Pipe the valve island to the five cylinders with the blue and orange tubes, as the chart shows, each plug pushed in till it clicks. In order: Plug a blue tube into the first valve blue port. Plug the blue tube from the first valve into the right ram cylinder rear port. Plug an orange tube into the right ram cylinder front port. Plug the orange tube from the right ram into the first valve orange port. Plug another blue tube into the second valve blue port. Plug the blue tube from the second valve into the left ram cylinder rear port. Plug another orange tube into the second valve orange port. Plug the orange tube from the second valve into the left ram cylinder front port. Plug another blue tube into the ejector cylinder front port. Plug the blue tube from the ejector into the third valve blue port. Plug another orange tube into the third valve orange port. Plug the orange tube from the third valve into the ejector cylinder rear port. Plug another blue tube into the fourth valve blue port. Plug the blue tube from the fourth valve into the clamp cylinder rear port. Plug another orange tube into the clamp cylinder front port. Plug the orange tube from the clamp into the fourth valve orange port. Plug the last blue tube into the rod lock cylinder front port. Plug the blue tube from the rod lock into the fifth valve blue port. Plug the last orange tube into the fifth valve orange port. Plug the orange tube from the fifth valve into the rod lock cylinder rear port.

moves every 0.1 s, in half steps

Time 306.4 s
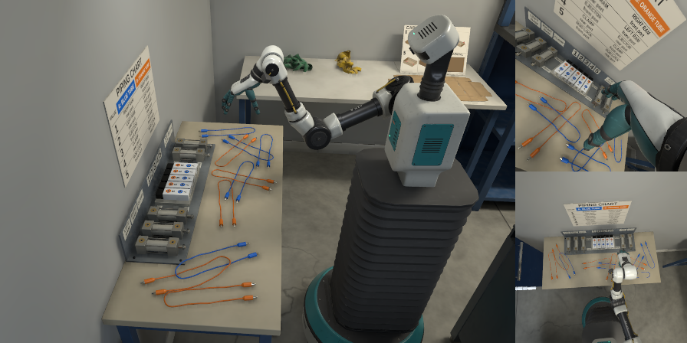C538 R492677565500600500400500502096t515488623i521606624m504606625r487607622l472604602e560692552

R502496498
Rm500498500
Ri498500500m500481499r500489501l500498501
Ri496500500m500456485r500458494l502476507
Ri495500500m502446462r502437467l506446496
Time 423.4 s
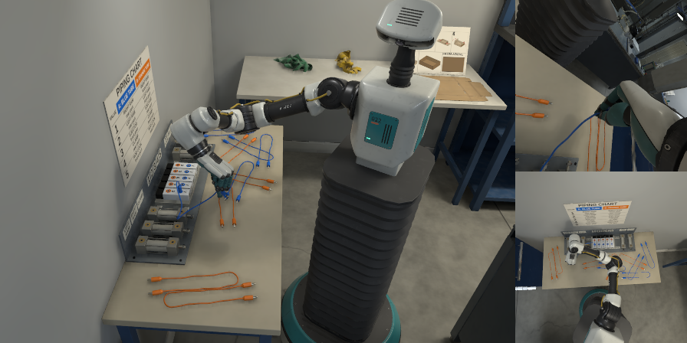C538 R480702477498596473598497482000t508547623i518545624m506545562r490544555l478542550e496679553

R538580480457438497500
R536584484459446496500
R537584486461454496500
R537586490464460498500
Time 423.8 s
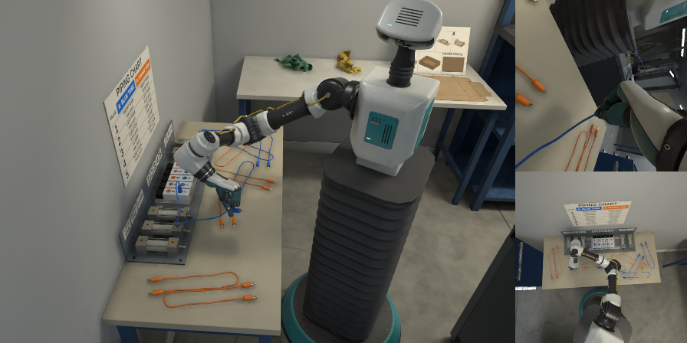C538 R487719473514585450598495519000t508548623i518545623m506546562r490544555l478542550e501689551

R536588494468466498500
R536590498472470497500
R534588500475476497500
R528576503482482498500
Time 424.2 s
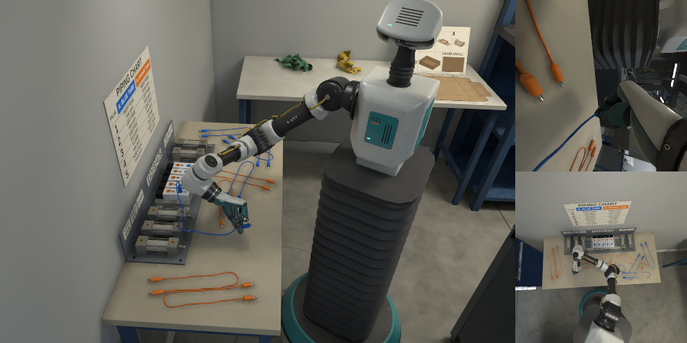C538 R494737472527574438592498538000t508548623i518545623m506546562r490544555l478542550e509699550

R521562504488488499500
R514544502494494501500
R508526501
R504510500
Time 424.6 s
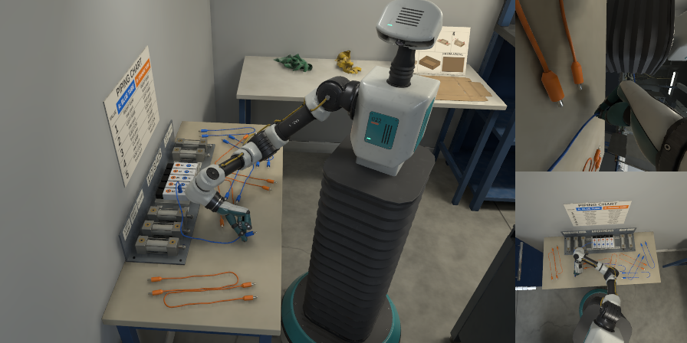C538 R497746472530571436591500542000t508548623i518545623m506546562r490544555l478542550e513704548

hold
R502496500500498500500
hold
hold
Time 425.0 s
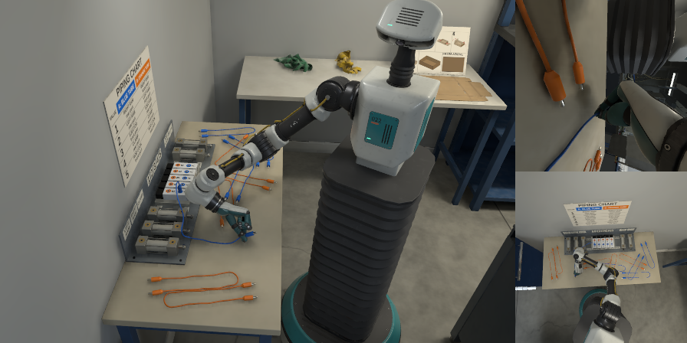C538 R497746472531571436590500543000t508548623i518545623m506546562r490544555l478542550e513704548

hold
R501500490
R500502478
R500504468
R500504464
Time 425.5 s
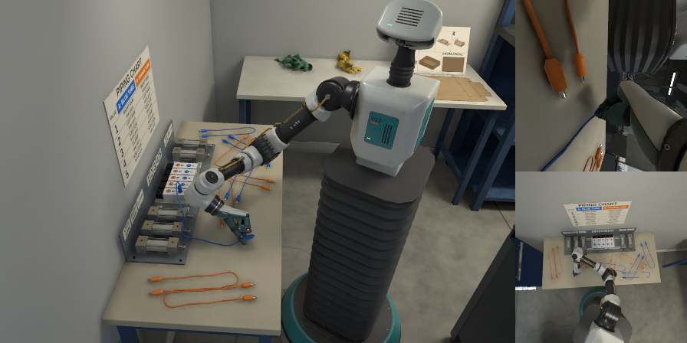C538 R496747469531571436590500543000t508548623i518545623m506546562r490544555l478542550e514706543

R498504468
R499502474l500500501
Rt509514494i502489494m500499503r500498502
Rt508491500i499510501m500500505r500496504l501498505
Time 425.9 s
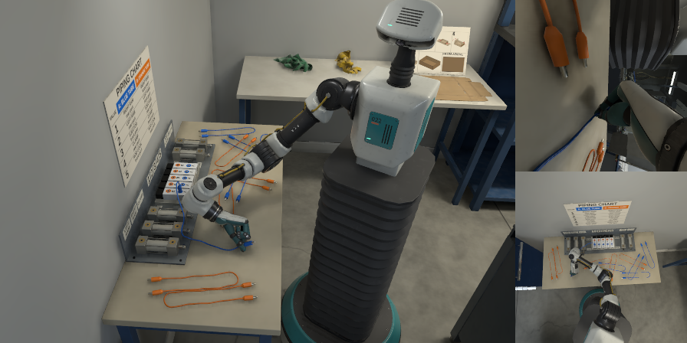C538 R496748463531571436590499543000t508548623i518545623m506546563r490543556l478542551e515707536

Rt507475502i497528503m500498510r500499506l501498507
Rt507474502i496530503m500500506r500499508l501498506
R502498500t505480501m500500503l501499504
Rt501493499i500505499m500500502r500499503l500500502
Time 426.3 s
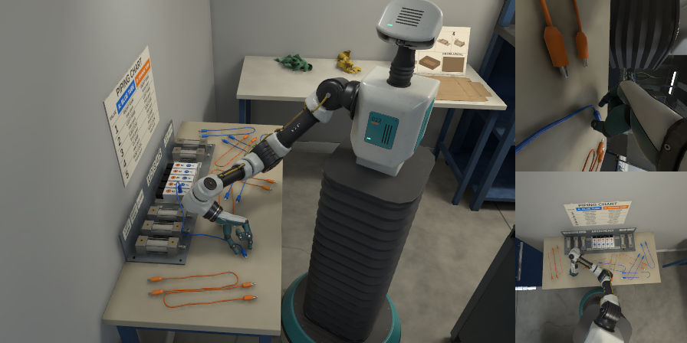C538 R496748464530571436590500543021t515523625i515573626m506545571r490540565l479539558e515707536

Rr500500501l500500501
Ri500499500r500500501
Rm500499501
hold
Ri500499500m500500501
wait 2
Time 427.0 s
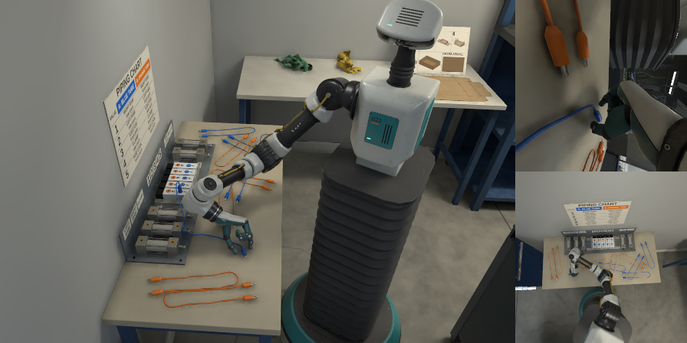C538 R496748464530571436590500543022t515521624i515572625m506544574r490540566l478539559e515707536

R506498497492508499500t500502500i500497499
R507500493483516496500t500509499i501490498m500500498r500500498l501500498
R507500493483518494500t500504500i500496500m500500501r500501500l501500500
R505498493485514494500t500502501m500500501r500500501l500500501
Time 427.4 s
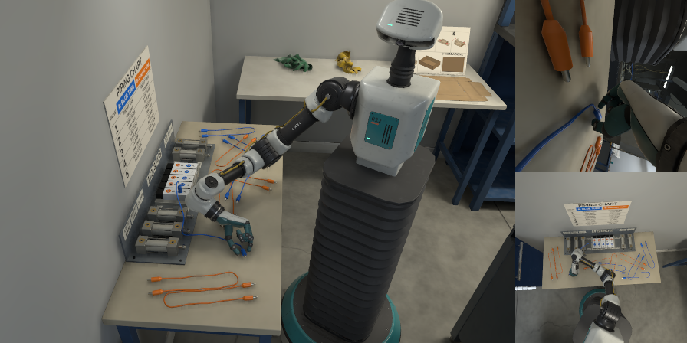C538 R496748462526564428594500534014t515526624i516567625m506544574r490540565l479539559e515707542

R506498495490508497500t499501501i499499501r500500501
Rt500502500i500497500
Rt501514496i502486496m500500497r500500498l500501498
Rt501506499i501495499m500500499r500500499l501500499
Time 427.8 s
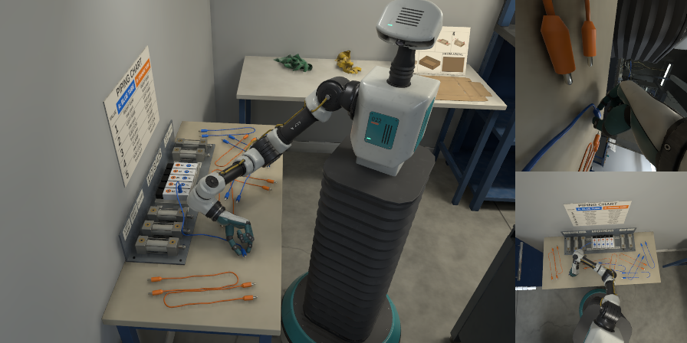C538 R497748461525561425595501532003t516533623i516559623m507544573r490540565l478539559e516707544

Rt501509498i501492498m500500498r500500497l501500498
Rt501516495i502486495m500500497r500500497l501500497
Rt502520492i503481492r500500497
Rm500500497r500500497l500500498
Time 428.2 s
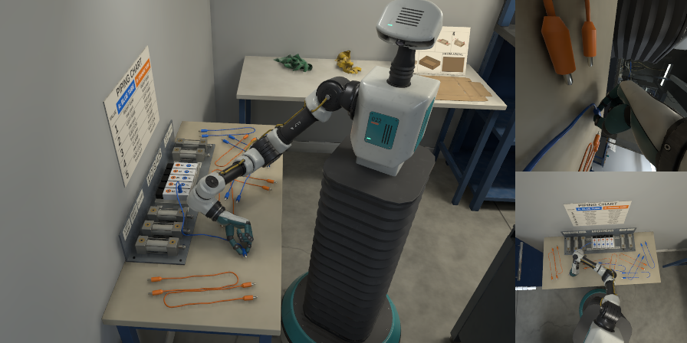C538 R497748461525561425595501532000t515536622i516558623m507544570r490540562l479539556e516707544

Rt503521492i504480491m500500497r500500497l500500498
Rt502520492m500500497l500501498
Rt502521492i504479491m500500497r500501497l501501498
Rm500500497l500501498
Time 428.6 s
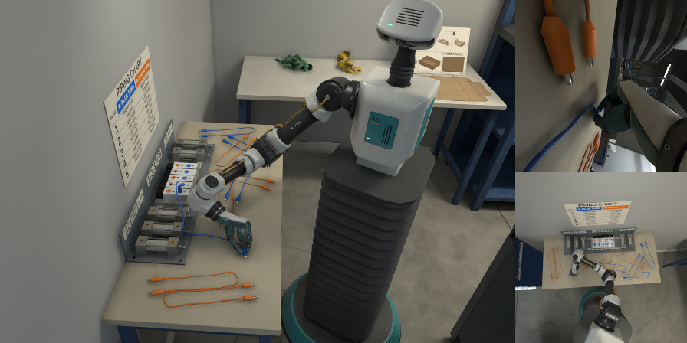C538 R497748461525561425595501532000t515536623i516558624m507544566r490541558l479540553e516707544

hold
Rt502518493i503482493m500501498r499501498l500501498
Rt502514495i503486495m500501498
Rt502510497i502490497r500501499l500501499
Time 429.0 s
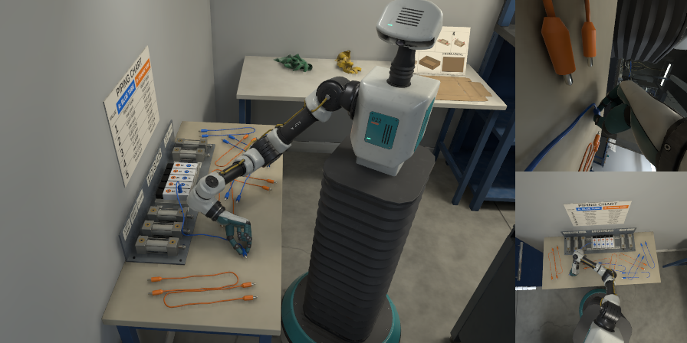C538 R497748461525561425595501532001t515536623i517558624m507545563r490542556l478541551e516707544

R502498500t501507498i501492497r500502499
R502500500t501506499i500493498
R502502500t501505499i501495498
R502502500t501505499i501496499
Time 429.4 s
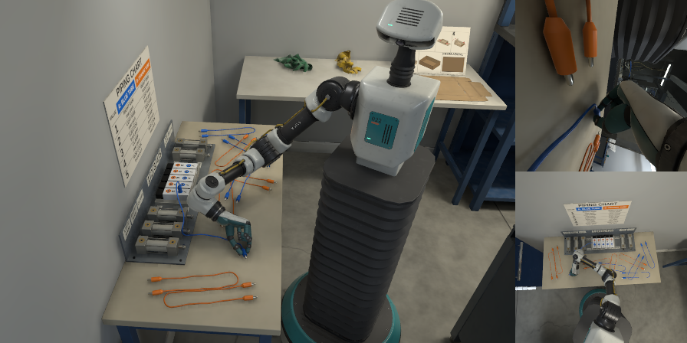C538 R497748462525561425595501532002t515535624i516559624m507545563r490543556l478542551e516707544

Rt501504499
Rt501503499i500496499m500500501r500500501l500500501
hold
Rt502503499r500499501l501499501
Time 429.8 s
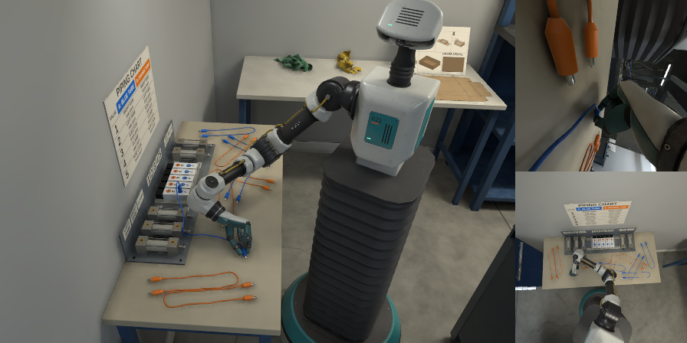C538 R497748462525561425595501532003t514534624i516559625m507545564r490543557l478542552e516707544

Ri501497499m500500501r500499501l501499501
Rm500500502
Rr500500501
Rt502509498i501491497m500499502r500500501l500500501
Rt504518494i503482493
Rt504523491i504477490m500500499r500500499l500500499
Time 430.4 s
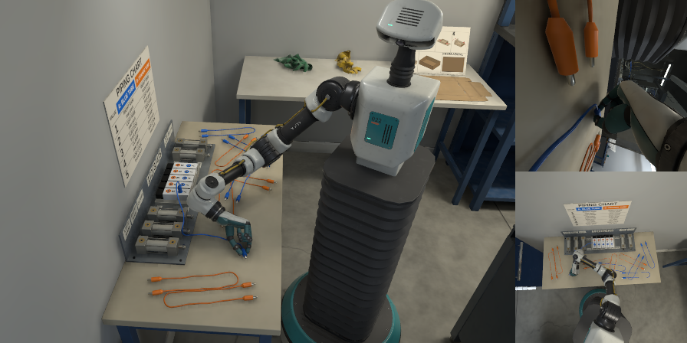C538 R496748462525561425595501532001t515535623i516559624m507544566r490542558l478541553e516707544

Rm500501498r500501498
Rt505523491i504477490l500501499
Rm500500498l500501499
hold
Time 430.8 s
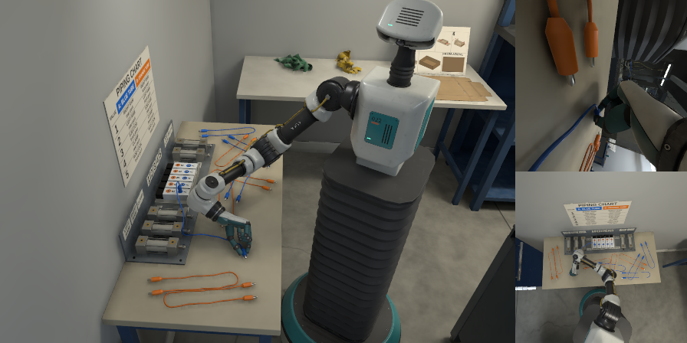C538 R497748462525561425595501532001t515535624i516558624m507545564r490543557l478542551e516707544

hold
R500482500502502500500
R494460499504504500500
R482424498512508499500
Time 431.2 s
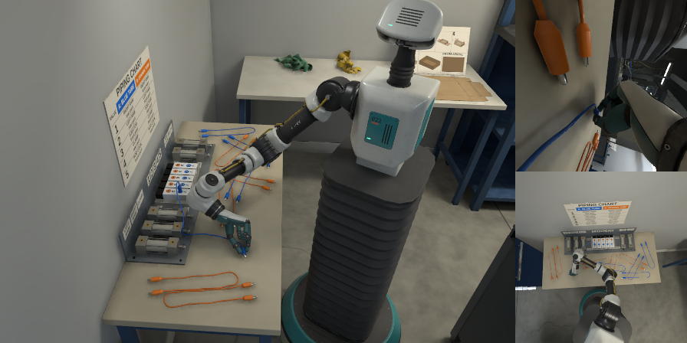C538 R496746462524562425595500531001t516535624i516557624m507544563r490543556l478542551e515706545

R472394497520516498500
R462370502532526498500
R458360507542536497500t503524490i504479490m499501500r499500499
R457362515550548496500
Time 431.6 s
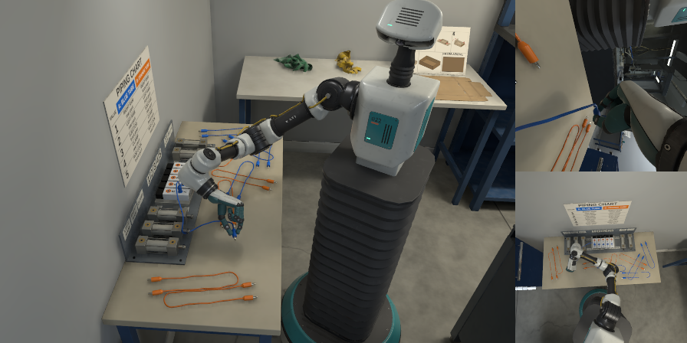C538 R488723462513576436599495514001t516535624i516557624m507545563r490543556l478542551e505695548

R458374519554556494500
R460392523554562494500
R460410525549566493500
R464430524546570493500
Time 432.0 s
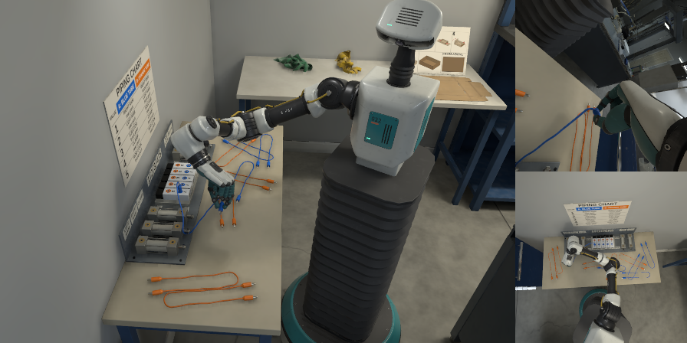C538 R479702468497594466596493471001t515535624i517557624m506545563r489543556l478542551e497683550

R464444524544572493500
R464458522540574494500t502518492i502484493
R462466520536576494500
R469478513526564495500t500498502i498505503m500498511r501497510l501497509
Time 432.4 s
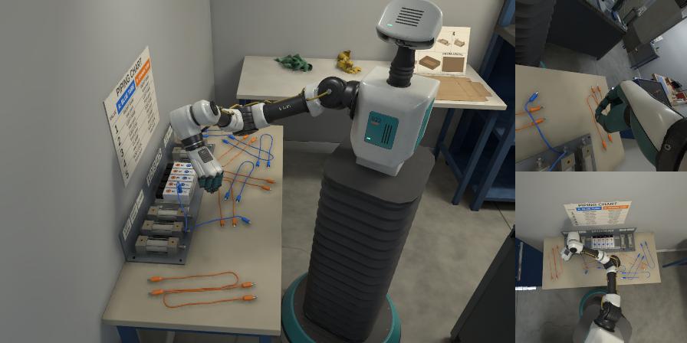C538 R471693474492600496569503428000t514542622i518551623m506545563r489543556l478542551e495678550

R485488508514536496500t501499503i499504503
Rt501500502i499502502r500499508
Rt501503501i500497501
R504496500500500500500t500503499i500496499
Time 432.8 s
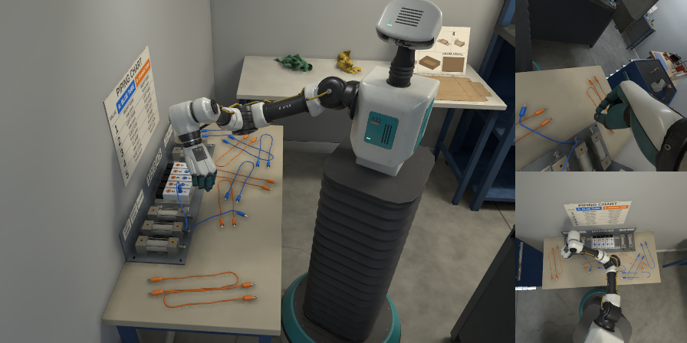C538 R468692475494600504557507418000t515541625i516554626m506543574r490540566l479539560e495678550

R502510500t500500499i500498499
R502528500t500493500i499506500
R502540500t500487500i499512500
R504540500t500487500i499513500
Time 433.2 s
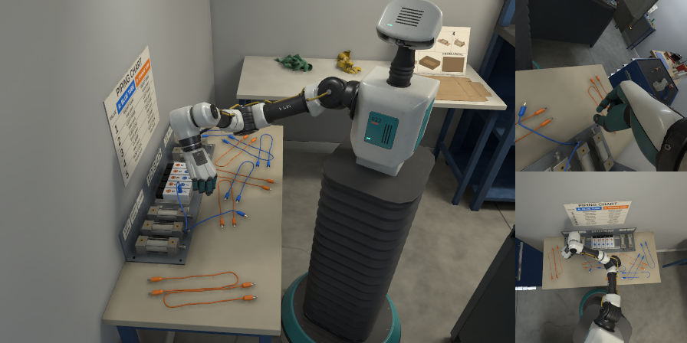C538 R468697475494600504557507418002t515535625i516559626m506543574r490540566l479539560e496679551

R504526500i499508500
hold
hold
hold
hold
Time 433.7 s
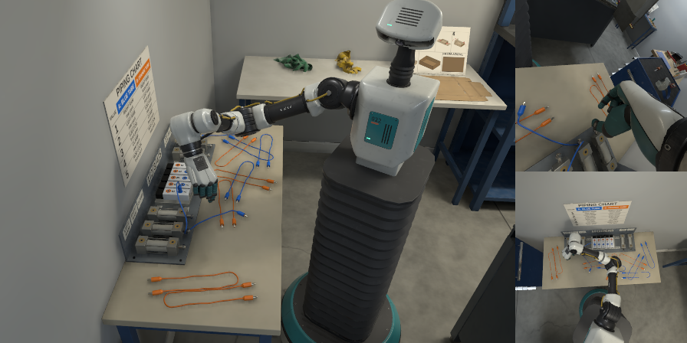C538 R468701475494600504557507418014t515526624i515566626m506544574r490540566l479539560e496681552

B499499501
B497496504
B493491510
B488486516
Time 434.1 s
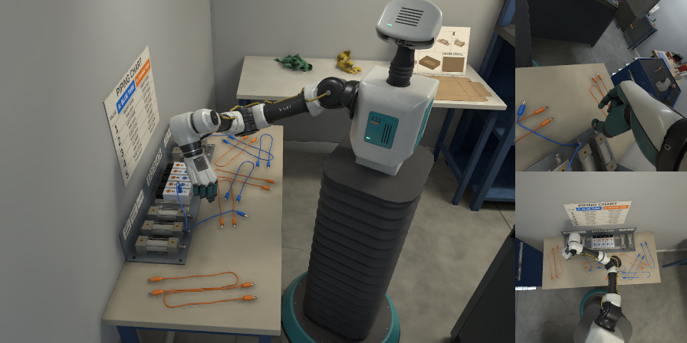C538 R468701475494600504558507419014t515526624i515566626m506544574r490540566l479539560e495681552

B483480521
B480476526
B478472530
B476469533
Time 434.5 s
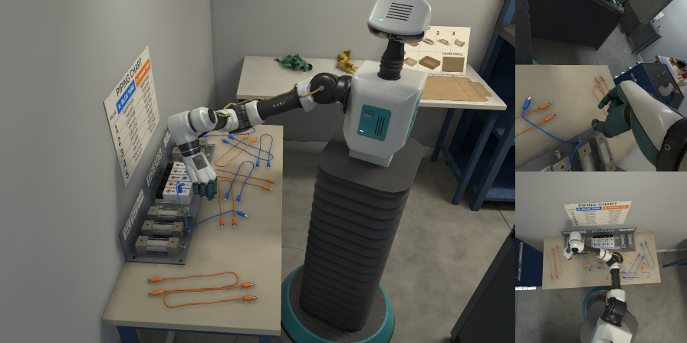C538 R467701477493600503564507423014t515526624i515566626m506544574r490540566l479539560e489680556

B475468534
B474468534
B475469533
B477471531
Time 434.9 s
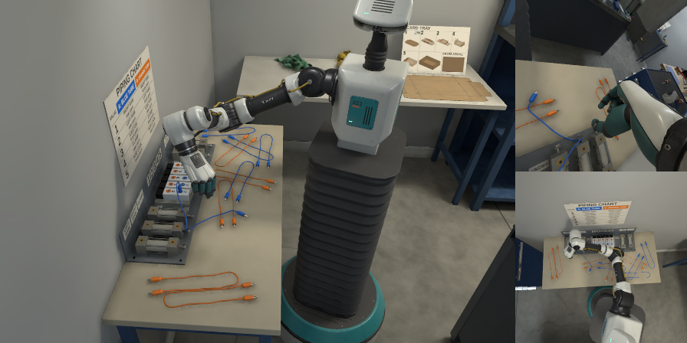C538 R466701479493600502571507430014t515526624i515566626m506544574r490540566l479539560e479681560

B480475528
R504498496 B482478524
B486483518
B491488513
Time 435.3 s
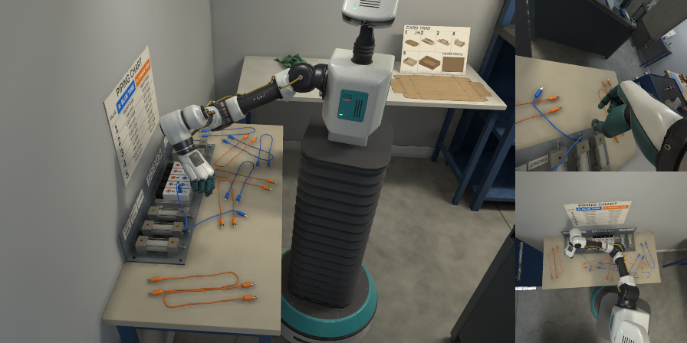C538 R464701481493600502576507435014t515526624i515566626m506544574r490540566l479539560e472681562

B496494506
hold
hold
hold
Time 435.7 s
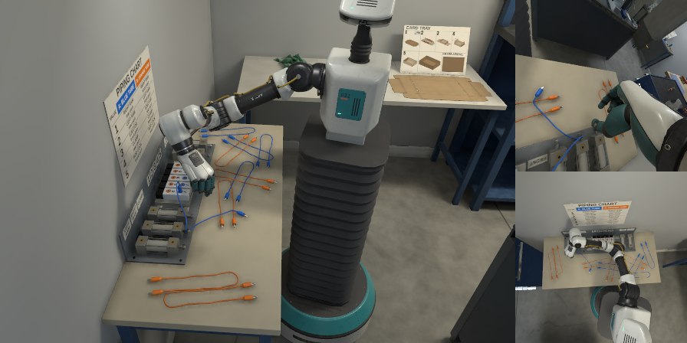C538 R464701480493600502576507436014t515526624i515566626m506544574r490540566l479539560e471681562

hold
hold
hold
hold
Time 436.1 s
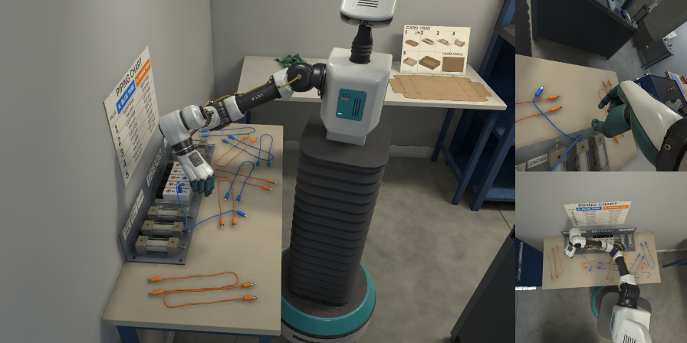C538 R464701481493600502577507436014t515526624i515566626m506544574r490540566l479539560e471681562

hold
R505506506498490502500
R506518515496478502500
R509538529494458505500
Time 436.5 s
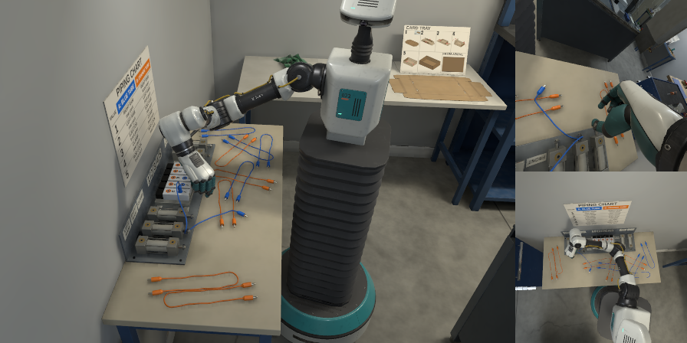C538 R464703482492600500581507441014t515526624i515566626m506544574r490540566l479539560e471681563

R511554541491440505500
R518566552484424502500
R523568558480418498500
R527566559475416495500
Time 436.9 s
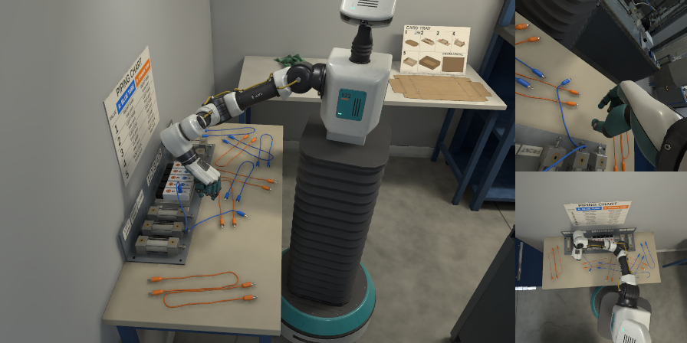C538 R467715491493599487599505484014t515526624i515566626m506544574r490540566l479539560e470680571

R531560559473418489500
R535554561468420485500
R537550560464422482500
R541542560459426476500
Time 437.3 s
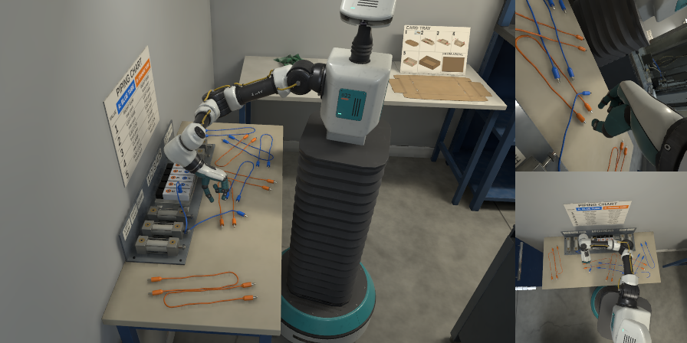C538 R474727502514593467593499537014t515526624i515566626m506544574r490540566l479539560e470676579

R545540559459430472500
R545542545463442476500
R545546529470456479500
R537540510483474488500
